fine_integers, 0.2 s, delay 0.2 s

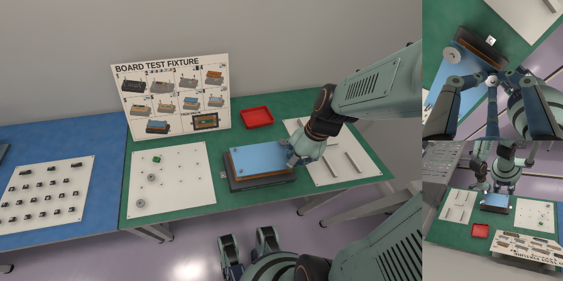R 277 -113 118, -1 1 -100, -99 -11 1, 21, tips 0 -18 146, 16 9 146, -16 9 146. Base. Head -10 56. Camera 51 198 643, 55 -10 -83, -17 -98 0
27693,-11252,11833,-23419,20931,133,2093,0,-1845,14611,1582,875,14610,-1645,924,14595,0,0,0,-1746,9760

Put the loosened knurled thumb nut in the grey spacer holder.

27601,-11246,11895,-28168,13948,131,520,0,177,13450,-866,-491,12957,813,-449,12939,-5,2,0,-1745,9756
